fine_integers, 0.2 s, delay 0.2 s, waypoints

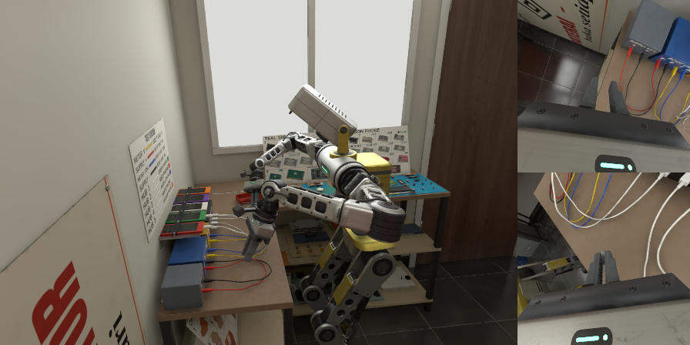R 391 -199 82, 15 67 -73, 82 -49 -28, 7. L 447 370 205, 43 6 -90, 14 -99 0, 21. Base. Camera 448 1152 740, -6 -94 -34, -99 8 -6
39094,-19862,8233,-22210,-11070,-6263,656,44689,37008,20515,-30286,-2161,-6893,2057,0,0,0

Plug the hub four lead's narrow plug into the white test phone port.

41753,-18079,9733,-22265,-7517,-5434,0,44760,36962,20584,-30286,-2159,-6894,2057,9,2,6
